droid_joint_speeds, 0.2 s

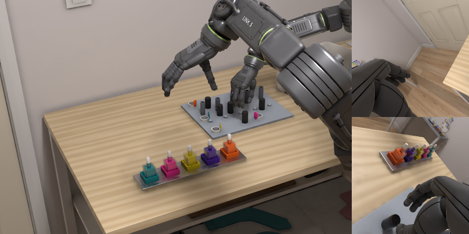R joints 97 78 -114 101 122 -49 -60, 458 -330 81, 0 1 -100, 40 92 0, 28, tips 12 19 104, 20 60 105, 5 59 105, -8 34 55, -18 33 49. L joints 166 45 -131 117 104 -81 78, 433 215 412, 0 0 -100, -93 -38 0, 81, tips 13 10 103, 18 -89 104, 3 -90 105, -11 -90 102, -24 -88 86. Torso joints 685. Base. Camera 35 1256 993, 33 -80 -51, -93 -36 -4

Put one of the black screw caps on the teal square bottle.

[0.00, 0.00, 0.00, 0.00, 0.00, 0.00, 0.00, 0.65, 0.000, 0.000, 0.000, 0.000, 0.000, 0.000, 0.000, 0.000, 0.000, 0.000, 0.000, 0.000, 0.000, 0.000, 0.000, 0.00, 0.00, 0.00, 0.00, 0.00, 0.00, 0.00, 0.00, 0.000, 0.000, 0.000, 0.000, 0.000, 0.000, 0.000, 0.000, 0.000, 0.000, 0.000, 0.000, 0.000, 0.000, 0.000, 0.000, 0.000, 0.000, 0.00]
